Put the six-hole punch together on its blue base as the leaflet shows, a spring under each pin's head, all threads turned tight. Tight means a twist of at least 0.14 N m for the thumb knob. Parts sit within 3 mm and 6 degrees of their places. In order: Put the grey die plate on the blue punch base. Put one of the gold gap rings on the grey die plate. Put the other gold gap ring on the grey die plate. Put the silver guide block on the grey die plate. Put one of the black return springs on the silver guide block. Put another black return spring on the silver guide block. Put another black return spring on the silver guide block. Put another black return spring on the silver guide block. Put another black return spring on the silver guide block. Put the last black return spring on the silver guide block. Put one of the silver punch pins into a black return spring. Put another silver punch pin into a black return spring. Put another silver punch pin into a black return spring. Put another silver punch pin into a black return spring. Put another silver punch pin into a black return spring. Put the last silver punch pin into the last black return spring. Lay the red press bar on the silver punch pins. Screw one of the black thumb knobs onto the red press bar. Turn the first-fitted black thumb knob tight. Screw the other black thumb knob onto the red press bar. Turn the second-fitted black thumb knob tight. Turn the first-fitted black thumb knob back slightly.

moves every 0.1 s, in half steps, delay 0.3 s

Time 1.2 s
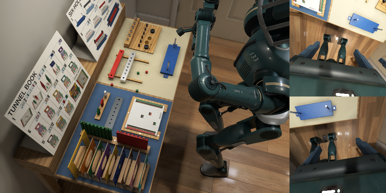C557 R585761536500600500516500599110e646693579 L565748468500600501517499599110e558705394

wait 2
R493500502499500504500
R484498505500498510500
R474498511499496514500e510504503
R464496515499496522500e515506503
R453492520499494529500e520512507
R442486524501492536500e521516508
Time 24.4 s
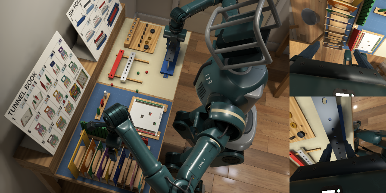C557 R548793516498600490597500475040e615736559 L486748358500600501526499597110e532724308

R497498478500500500500
R496500482
R497500488
R499500492
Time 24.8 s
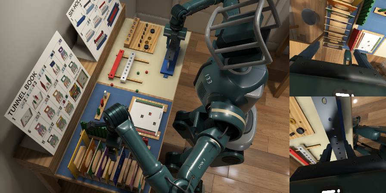C557 R547791513497599486597500475040e614736559 L486748358500600501526499597110e532724308

hold
hold
R500498500
hold
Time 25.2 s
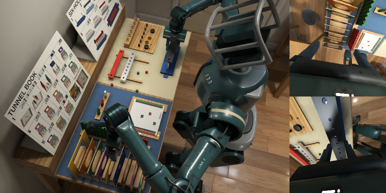C557 R546791511497599486597500475040e612736559 L486748358500600501526499597110e532724308

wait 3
R500504500
R500512500
R500518500
R500520500
R500516500
R499510502
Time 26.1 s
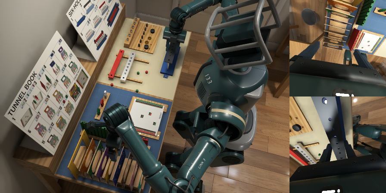C557 R546793510497599486597500475040e611736559 L486748358500600501526499597110e532724308

R499504502
L500500500
hold
hold
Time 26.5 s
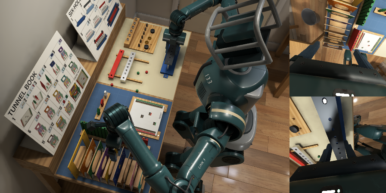C557 R546796510497599486597500475040e611737559 L486748358500600501526499597110e532724308

R497502500
R494500498
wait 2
R497500500
R499500502
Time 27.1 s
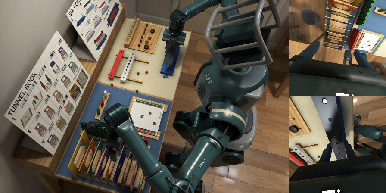C557 R546796510498599486597499475040e610737559 L486748358500600501526499597110e532724308

R502500504
R505500504
R503500502
R502500501
R499502502
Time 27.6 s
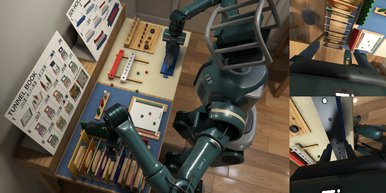C557 R546796510497599486597499475040e611737559 L486748358500600501526499597110e532724308

R499504502
hold
R499504502
hold
hold
R498502503
R496500505
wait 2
